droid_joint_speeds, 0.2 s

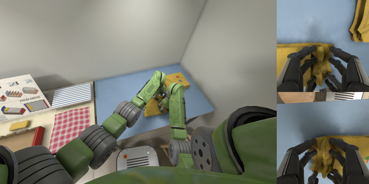R joints 13 -33 63 76 132 135 21, 397 -259 814, -1 5 -100, -10 99 5, 33, tips 18 -24 147, 18 25 146, -18 25 146, -18 -24 146. L joints -43 40 18 31 159 96 -71, 510 -249 819, 2 -21 -98, 10 -97 21, 33, tips 19 25 147, 18 -24 147, -18 -24 147, -18 24 147. Torso joints 702. Base. Head -8 56. Camera 103 -12 1536, 55 -8 -83, -14 -99 0

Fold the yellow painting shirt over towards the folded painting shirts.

[0.01, 0.00, -0.03, 0.02, 0.01, -0.05, 0.02, 0.68, 0.000, -0.014, 0.000, 0.000, 0.014, 0.000, 0.000, 0.013, 0.000, 0.000, -0.013, 0.000, -0.01, 0.10, -0.08, -0.07, 0.02, -0.06, 0.03, 0.68, 0.000, 0.015, 0.000, 0.000, -0.014, 0.000, 0.000, -0.014, 0.000, 0.000, 0.014, 0.000, 0.000, 0.000, 0.000, 0.00, 0.00, 0.00]
